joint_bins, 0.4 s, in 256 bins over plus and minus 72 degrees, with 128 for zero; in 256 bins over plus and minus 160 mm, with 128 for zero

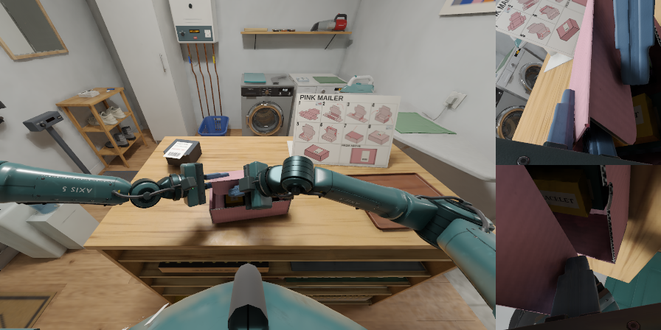R joints 60 33 -70 120 -126 57 -23, 427 42 118, 34 67 -66, -86 -6 -50, 0. L joints 101 52 -131 119 -66 -17 -90, 477 72 127, 52 -80 -29, -55 -6 -83, 9. Torso joints 406. Base. Head 0 40. Camera 115 0 484, 77 0 -64, 0 -100 0

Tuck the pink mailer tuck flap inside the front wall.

124 129 126 132 122 128 131 0 113 130 135 128 123 118 110 0 129 128 128 128 128 128
